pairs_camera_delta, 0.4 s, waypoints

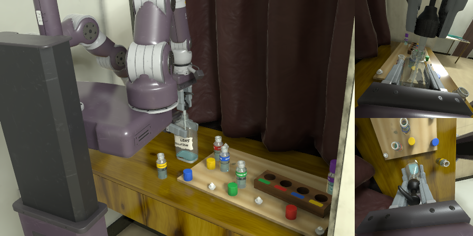R 24 -46 1400, 6 91 41, -64 35 -68, 30. L 43 43 1430, 77 35 -54, -64 36 -68, 56. Base. Camera 770, -6 -91 -42

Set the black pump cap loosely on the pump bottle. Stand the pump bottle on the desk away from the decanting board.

R: position x=+1 y=+11 z=+5 rotation rx=+0.2 ry=+0.0 rz=-0.1 grip=-6 | L: position x=+0 y=+1 z=+0 rotation rx=+0.2 ry=-0.2 rz=+0.4 grip=-9 | base forward=+0 left=+0 turn_left=+0.0
